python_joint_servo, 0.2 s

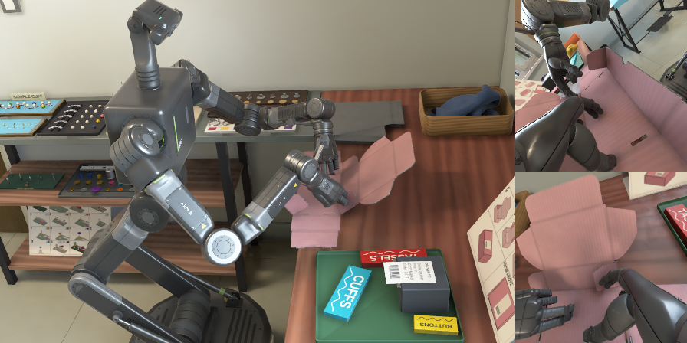R joints 42 17 -42 100 44 -80 87, 484 26 61, -20 74 -64, 85 -20 -50, 83, tips 15 -3 125, 24 95 126, 7 96 125, -10 40 66, -21 39 59. L joints 35 31 -25 95 72 -87 -59, 464 164 17, 10 -1 -100, -3 100 -1, 76, tips 13 -2 124, 23 -94 125, 6 -92 125, -10 -41 65, -21 -39 58. Torso joints 270. Base. Camera 616 -1488 1083, -18 83 -52, 98 16 -10
right.servo_j([0.733, 0.302, -0.729, 1.748, 0.764, -1.404, 1.512])
right.gripper.move(0.083)
right.move_thumb(0.015, -0.003, 0.125)
right.move_index(0.024, 0.095, 0.126)
right.move_middle(0.007, 0.096, 0.125)
right.move_ring(-0.010, 0.040, 0.066)
right.move_little(-0.021, 0.039, 0.059)
left.servo_j([0.615, 0.544, -0.441, 1.664, 1.257, -1.521, -1.028])
left.gripper.move(0.076)
left.move_thumb(0.013, -0.002, 0.124)
left.move_index(0.023, -0.094, 0.125)
left.move_middle(0.006, -0.092, 0.125)
left.move_ring(-0.010, -0.041, 0.065)
left.move_little(-0.021, -0.039, 0.058)
torso.move(0.270)
base.move(0.000, 0.000, 0.000)

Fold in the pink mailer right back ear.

right.servo_j([0.721, 0.369, -0.692, 1.830, 0.837, -1.442, 1.478])
right.gripper.move(0.084)
right.move_thumb(0.015, -0.002, 0.125)
right.move_middle(0.007, 0.097, 0.125)
right.move_ring(-0.010, 0.040, 0.065)
left.servo_j([0.597, 0.543, -0.447, 1.647, 1.244, -1.506, -1.045])
left.gripper.move(0.074)
left.move_thumb(0.015, -0.003, 0.124)
left.move_index(0.023, -0.091, 0.126)
